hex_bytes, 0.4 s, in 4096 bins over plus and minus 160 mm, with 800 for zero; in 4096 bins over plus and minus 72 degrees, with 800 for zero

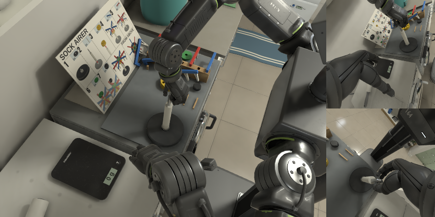R 71 696 506, -32 94 12, 88 35 -33, 22, tips 12 22 104, 20 57 105, 6 56 105, -8 34 55, -18 33 50. L 20 595 217, 4 100 -8, 50 -8 -86, 81, tips 13 10 103, 18 -89 104, 3 -90 105, -11 -90 102, -24 -88 86. Base. Camera 939, 6 83 55, 100 -7 0

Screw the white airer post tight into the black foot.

8008008007FD7FD7FCD608008488017FA7AA7FF8007C1800800800800800800800800800800800800800000800800800800800800800800800800800800800800800800800800
